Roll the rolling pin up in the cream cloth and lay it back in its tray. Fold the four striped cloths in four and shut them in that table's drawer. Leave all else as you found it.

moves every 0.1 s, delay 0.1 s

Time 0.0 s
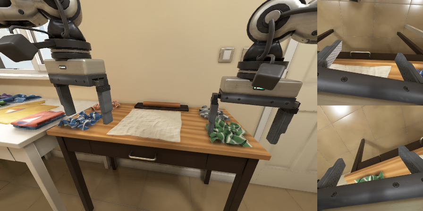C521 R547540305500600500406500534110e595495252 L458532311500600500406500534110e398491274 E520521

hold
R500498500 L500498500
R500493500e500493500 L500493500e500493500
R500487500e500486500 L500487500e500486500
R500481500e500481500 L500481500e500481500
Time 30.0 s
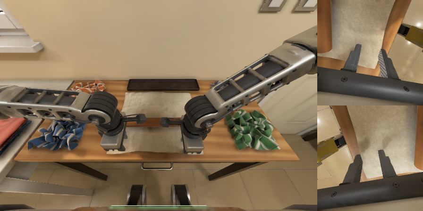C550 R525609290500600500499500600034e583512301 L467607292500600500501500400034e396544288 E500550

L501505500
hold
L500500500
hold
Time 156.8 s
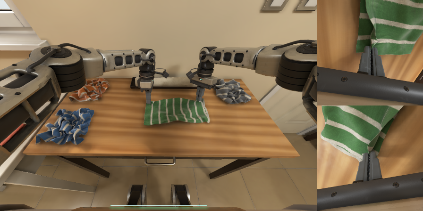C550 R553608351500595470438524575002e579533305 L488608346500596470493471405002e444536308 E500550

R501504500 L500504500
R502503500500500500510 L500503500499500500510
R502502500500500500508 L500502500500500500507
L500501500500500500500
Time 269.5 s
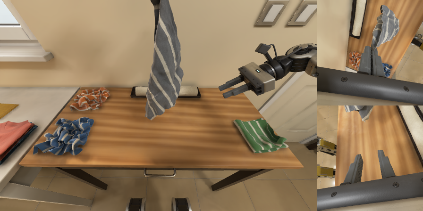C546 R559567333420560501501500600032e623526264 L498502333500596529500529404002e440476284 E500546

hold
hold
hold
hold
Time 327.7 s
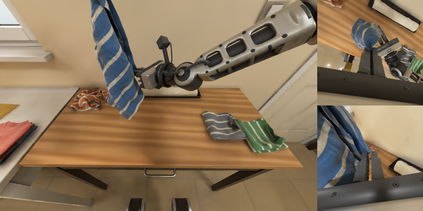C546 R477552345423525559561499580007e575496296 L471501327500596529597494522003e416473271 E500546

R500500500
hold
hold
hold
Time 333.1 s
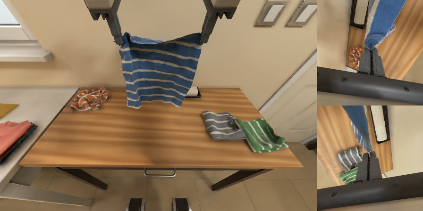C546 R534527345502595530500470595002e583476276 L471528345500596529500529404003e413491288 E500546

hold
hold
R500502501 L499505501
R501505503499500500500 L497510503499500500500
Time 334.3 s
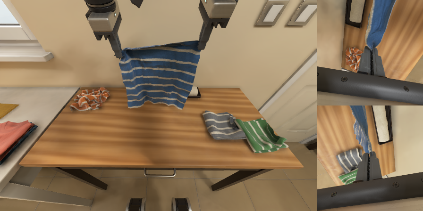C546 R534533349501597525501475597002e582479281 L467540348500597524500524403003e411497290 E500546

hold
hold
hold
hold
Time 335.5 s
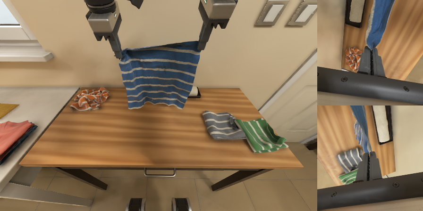C546 R534533348501597525501475597002e582479281 L467540348500597524500524403003e411497290 E500546

hold
hold
hold
hold
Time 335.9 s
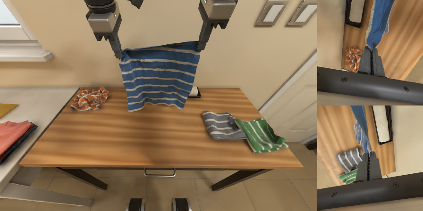C546 R534533348501597525501475597002e582479281 L467540348500597524500524403003e411497290 E500546

R500502504 L500503504
R500505508 L500505508
R500508510 L500507510
R500509508 L500508508
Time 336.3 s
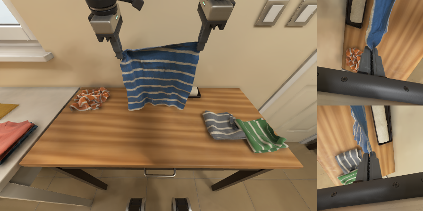C546 R534535351501597525501475597002e581480282 L467541351500597524500524403003e412498291 E500546

R500511502499499500500 L500510502499501500500
R501514495498500500500 L500513495498501500500
R501516489497500500500 L500517489497500500500
R500518485495500500500 L499519485496500500500
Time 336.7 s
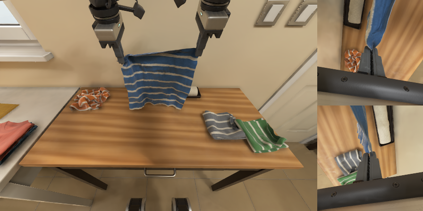C546 R534540350501597523501477597002e581482284 L467547350500598522500522402003e412500292 E500546

R500521482494500500500e509508503 L499521482494500500500e494504498
R500522481494500500500e511510503 L500522480494500500500
R501523479495500500500 L501522478494500500500
R500523475495500500500 L500523475494500500500
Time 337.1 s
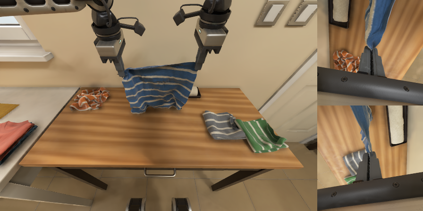C546 R534551341501599514500486599002e586486284 L467557341500599513500513401003e408503291 E500546

R500525471494500500500 L500524472494500500500
R500526469493500500500 L500526469494500500500
R500527466493500500500 L500527466493500500500
R500527465493500500500 L500526464493500500500
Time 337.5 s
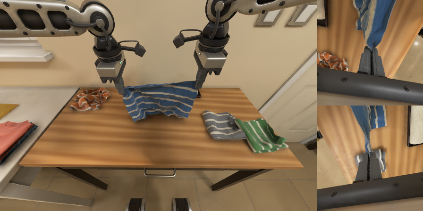C546 R534561329502600506500494600002e589487284 L467567329500600505500505400003e405506291 E500546

R501525464493500500500 L500525464493500500500
R500524464492500501500e511512502 L500523465492500500500e494507498
R500523463491500501500e510514504 L500523463491500500500e495507499
R500522462490500500500 L500522462490500500500e494509499
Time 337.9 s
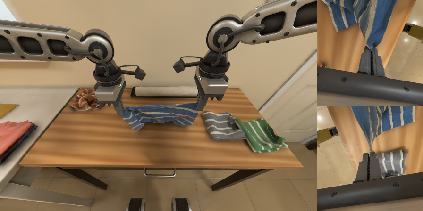C546 R534572313501600495500505600002e593491284 L467578313500600494500494400003e401510290 E500546

R500521460489500500500 L500521459489500500500e496511500
R500521459488501500500 L500521458488500500500e497512501
R500520460488501500500 L500519460488500500500e499512502
R500517463489500500500 L500517463489500500500
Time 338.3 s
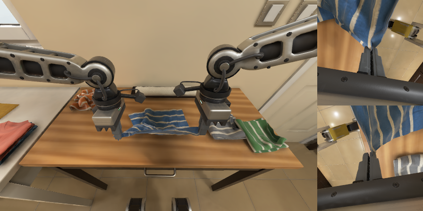C546 R535581295501598478501522598002e595496286 L467588295500597477500477403003e399515290 E500546

R500514470491500500500 L500514470491500500500
R500510477493500500500e503512505 L500510478493500500500
R500505488 L500505488
R500502496
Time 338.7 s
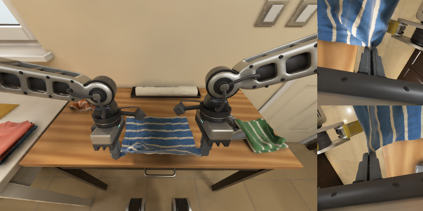C546 R535587283501594466501534594002e596501288 L467593283500594465500465406003e399519291 E500546

L500500500
hold
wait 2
R500500503 L500500502
R500499512 L499499511
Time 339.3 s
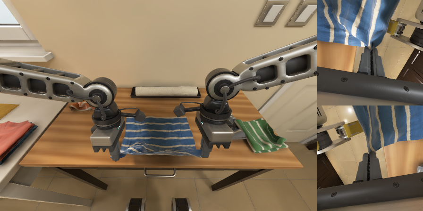C546 R535587283501594466501534594002e596501288 L467593283500594465500465406003e399520291 E500546

R499498523499500500500 L499498521
R499498533 L499497529
R499498539 L499496534
R499498540 L498497536
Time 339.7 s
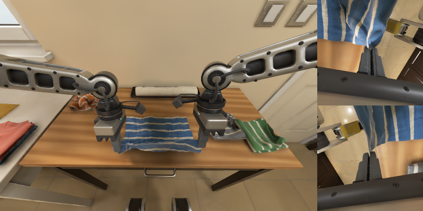C546 R534587292501594466501534594002e595503290 L466593291500594465500465406003e400520291 E500546

R498499538 L498498534
R498503536501500500500e487504509 L498502531e509500506
R498508533502500500500 L498506528e509500506
R499513531503500500500 L498509525
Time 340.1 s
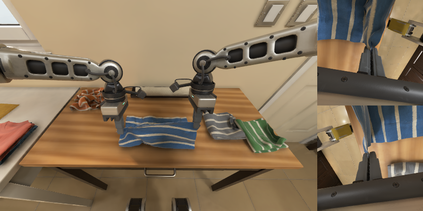C546 R533587309501594466501534594002e590506294 L466592306500594465500465406003e404520294 E500546

R498517530503500500500 L498513524
R498519528503500500500 L498515522
R498520525503500500500 L498515520
R499522522503500500500 L498516518500500500500
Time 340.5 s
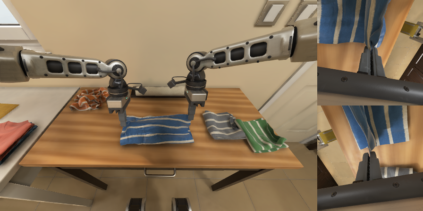C546 R533594323501595469501531595002e584511299 L465597317500594465500465406003e408523297 E500546

R499524520503500500500 L499518516499500500500
R499525518503500500500 L499519514498500500500
R500524516503500500500 L499518513498500500500
R499521512 L500516510498500500500
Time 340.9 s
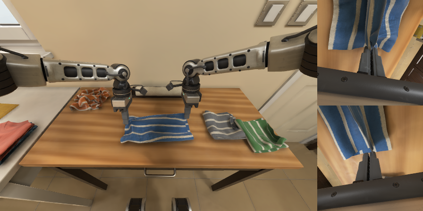C546 R532604332501596473501527596002e579518303 L464605324500593463500463407003e413529300 E500546

R500516509502500500500 L500513507498500500500
R500509505 L500507504
hold
hold
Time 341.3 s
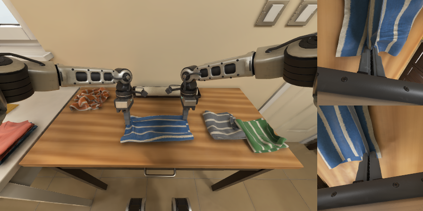C546 R532611336501597476501524597002e576524304 L464610327500592461500461408003e417533302 E500546

hold
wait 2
R500500500 L500500503
L500500506
R500501500 L500501506
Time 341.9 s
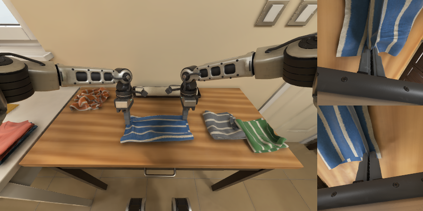C546 R532611336501597476501524597002e576523304 L464610328500592461500461408003e417533302 E500546

R500501500500500500511 L500501505500500500511
L500500504
R500500501500500500520 L500500503500500500512
hold
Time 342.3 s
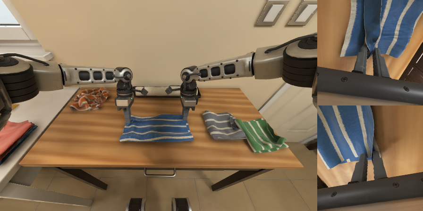C546 R532611336501597476501524597024e576524304 L464610331500592461500461408025e419534303 E500546

R500500502 L500500502
R500498503 L500500506
R500495504501500500500 L500500511
R499491506502500500500 L499499517501500500500
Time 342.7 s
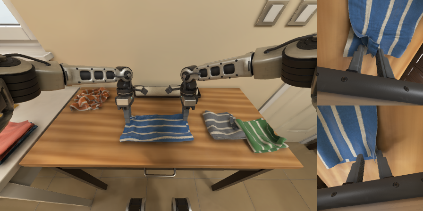C546 R532611337501597476501524597025e576523304 L464611333500592461500461408026e421534303 E500546

R500487507502500500503e499490499 L498498520503500500500
R500485506503500500500 L498498517503500500500
R499485504503500500500 L498496513504500500500
R496483502503502499500 L496490509506500500500
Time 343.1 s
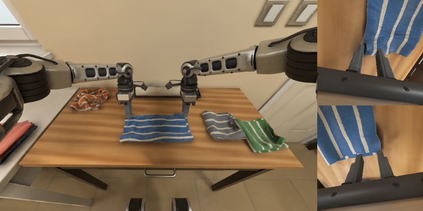C546 R532606339501598479501521598028e576520304 L463610340500593463500463407026e424535304 E500546

R493480500504505499504 L492482506508500500503
R487478498505508499500 L487474504510500500500
R483478497505511499500 L485470504512500500500
R481482496505512498500 L483474503512500500500e473476486
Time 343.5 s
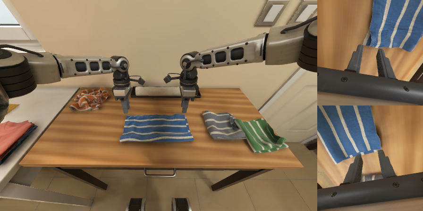C546 R528596340501599486511514599032e575512302 L459601343500597477500477403029e414526301 E500546

R483487496504512498504 L483481503511500500500
R484494496502511499500 L483490502509499500500
R485499496501510500500 L484497501507498499500
R485501496501510499500 L484500501507497499500
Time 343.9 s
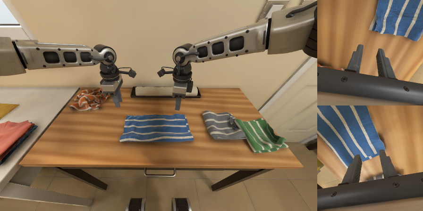C546 R521591338501600491526508596036e572508302 L453594344500600491500491400029e406521296 E500546

R486500496501511499503 L483501501507495499500
R485500496501512500500e487493500 L483501500506494498500
R485501496501512500500e487494500 L482501499506493497500
R485501495501511499500 L481500499507491496500
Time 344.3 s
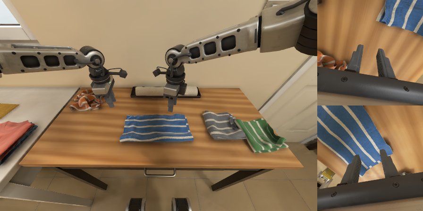C546 R513592336500600492544507589039e566506302 L444594344503600503509503400029e396521288 E500546

R485501495501512499503 L482500499506490496500
R484501495501512499500 L482500498506489496500
R484501496501512500500 L481501498506488496500
R485500496501513500500 L480500498506487495500
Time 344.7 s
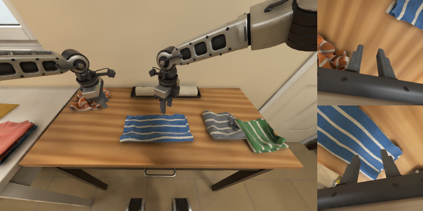C546 R506592334501600494560505580042e560505303 L436594343508599514525512404029e387522279 E500546

R485501495501513499503 L480500498506486494500
R485501495501512499500 L480500498506486494500
R485501496501512500500 L480501497506485494500
R485501496501512500500 L481500497506485494500
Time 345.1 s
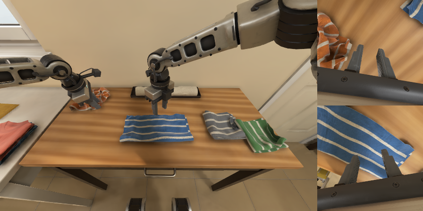C546 R500592332501600495575503567045e554504302 L427594343513596525546517413029e380524269 E500546

R485501495501512500503 L481500497505485494500
R485501495501512500500 L480500497505484494500
R485502495501512499500 L480500497506484493500
R486501496501512499500 L480500497506484493500
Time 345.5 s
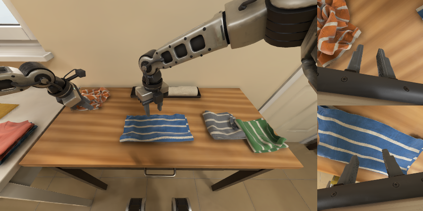C546 R494593330500600496584502553048e550503302 L420594341514593535565518426029e376526261 E500546

R486501496501511500500 L481500497506484493500
R487501496501511500500 L481500497505485494500
R487501496501511500504e493505501 L481500496505485494500
R487501496501510500500e494507502 L482500497505485494500
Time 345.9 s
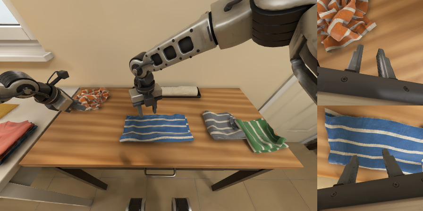C546 R487594328500600498594500535048e543504301 L410594340513587548584516448029e372530249 E500546

R489501496500510500500e493505501 L483500497505485494500
R489501496500510500500e492504500 L483500497505486494500
R489501496501509500503e493504500 L484500497505487494500
R490501497501508499500e494505500 L485500497505487495500
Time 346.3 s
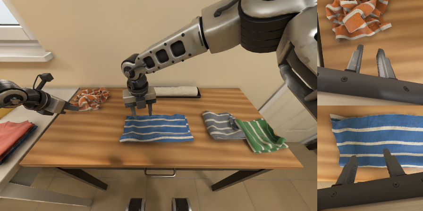C546 R482594326500600499598500520056e540506301 L402594338510581557595510469029e370531241 E500546

R490501497501508499500e494507501 L486500497504488495500
R491501497501507500500e495506501 L486500497504489495500
R492501498500507500503e496504500 L487500498504490496500
R493501498500506500500e496504500 L489500498503491497500
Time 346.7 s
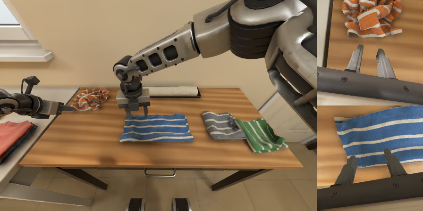C546 R478594325501600500600499509059e538508302 L396594337505577564599504487029e370532236 E500546

R493501498500505500500e497504500 L490500498503493497500
R494500498501505500500e497503500 L492500498502494498500
R495500498501504500500 L493500499502495498500
R498500499500502500500
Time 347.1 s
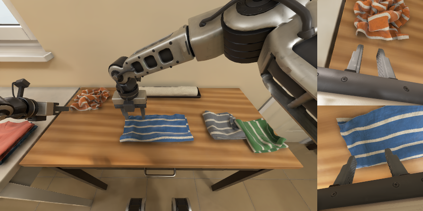C546 R475595324501600500600499501058e536510302 L392594336501574567600501497029e370533234 E500546

L499500500500499500500
L500500500
hold
R498501500
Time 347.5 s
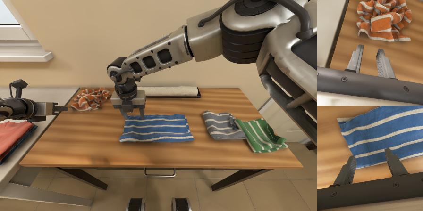C546 R474595324501600500600499499058e536510302 L391594336500574568600500500029e370533233 E500546

R492507501e493510501
R485513501e488521502
R482518501e486526501
R482520501e487528500
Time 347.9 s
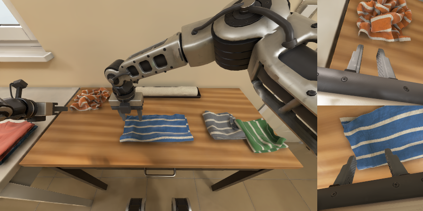C546 R471598324501600500600499499058e533514302 L391594336500574568600500500029e370533233 E500546

R488520501e491528501
R494520501e496524501
R497521501e496520500
R497520500
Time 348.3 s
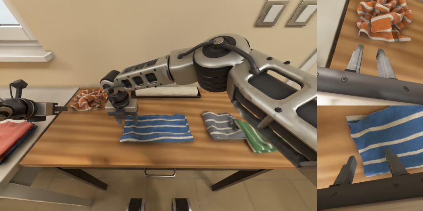C546 R466607324501600500600499499058e529526302 L391594336500574568600500500029e370533233 E500546

R498517500
R499513500
R500507500e501508500
hold
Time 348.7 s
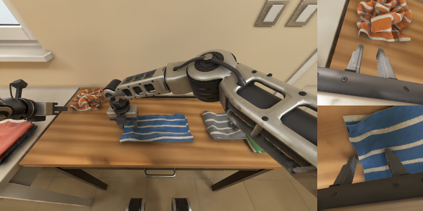C546 R465614324501600500600499499058e527532302 L391594336500574568600500500029e370533233 E500546

hold
hold
R500500500
R500502500
R500503500
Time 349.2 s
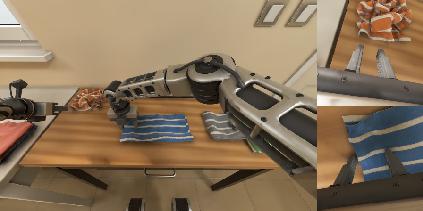C546 R465615324501600500600499499058e527533302 L391594336500574568600500500029e370533233 E500546

R500504500
R500504500500500500493
R502504500
R503504500500500501490
